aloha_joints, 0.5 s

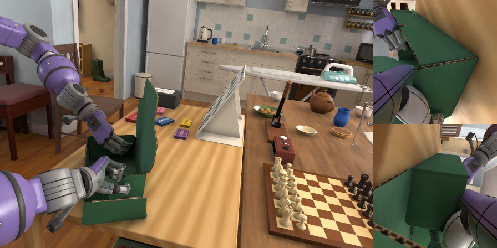R joints 44 43 -44 95 98 -15 -126, 560 -117 824, 89 13 -44, -10 99 9, 0, tips 18 37 108, 19 51 108, 7 46 63, -11 43 56. L joints 92 45 -104 102 5 -28 1, 566 101 820, 79 16 -60, -6 98 17, 16, tips 15 -34 122, 21 -67 125, 4 -62 125, -12 -64 122. Torso joints 436. Base. Camera 472 -699 1230, 33 87 -36, 94 -32 11
[1.606, 0.779, -1.810, 1.776, 0.092, -0.481, 0.024, 0.16, 0.015, -0.034, 0.122, 0.021, -0.067, 0.125, 0.004, -0.062, 0.125, -0.012, -0.064, 0.122, 0.776, 0.751, -0.768, 1.656, 1.715, -0.261, -2.199, 0.00, 0.018, 0.037, 0.108, 0.019, 0.051, 0.108, 0.007, 0.046, 0.063, -0.011, 0.043, 0.056, 0.436, 0.000, 0.000, 0.000]

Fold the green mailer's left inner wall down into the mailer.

[1.588, 0.764, -1.795, 1.772, 0.074, -0.501, 0.034, 0.25, 0.015, -0.026, 0.124, 0.021, -0.070, 0.125, 0.004, -0.060, 0.125, -0.012, -0.061, 0.122, 0.764, 0.740, -0.751, 1.656, 1.733, -0.267, -2.239, 0.00, 0.020, 0.059, 0.093, 0.023, 0.035, 0.094, 0.007, 0.045, 0.063, -0.011, 0.043, 0.056, 0.436, 0.000, 0.000, 0.000]
